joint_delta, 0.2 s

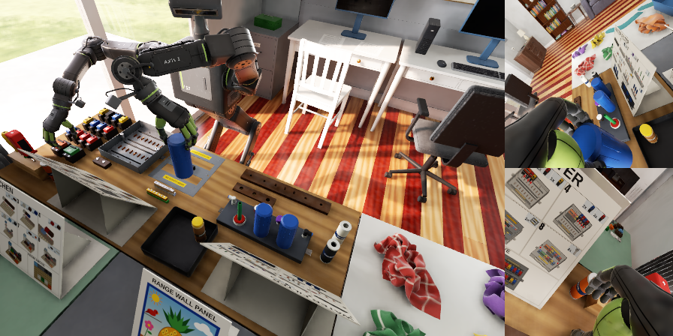R joints 93 75 -100 104 -115 53 -139, 510 -394 162, -1 -1 -100, 100 -5 -1, 55, tips 15 12 124, 21 82 125, 4 82 125, -12 82 122, -28 84 110. L joints 136 17 -130 76 115 -113 140, 489 220 401, 1 -1 -100, 23 -97 1, 51, tips 15 -14 124, 21 -79 125, 4 -81 125, -13 -73 122, -27 -76 109. Torso joints 361. Base. Camera 899 647 891, -63 -28 -72, -45 89 5

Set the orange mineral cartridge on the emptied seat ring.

R500500500504493501506501t500500500i500500500m500500500r500500500 L501502500501500500499485t502461489i499522495m502514497r501504499l500500500 B503479500
